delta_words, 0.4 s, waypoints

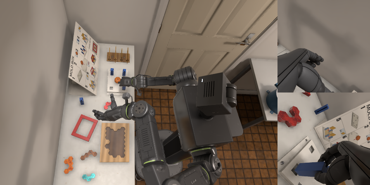R 76 1331 655, -1 91 42, -100 0 -2, 16, tips 12 24 104, 21 53 105, 5 53 105, -9 35 47, -18 35 43. L -35 864 327, -46 52 72, 68 -31 66, 81, tips 13 10 103, 18 -89 104, 3 -90 105, -11 -90 102, -24 -88 86. Base. Camera 1432, 12 91 41, 99 -13 0

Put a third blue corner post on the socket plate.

R down 7 away 2 cw 1 tipleft 1 close 15t502522492i498489496m500488495r500500500l500500500 L right 0 tipaway 0 B500500500
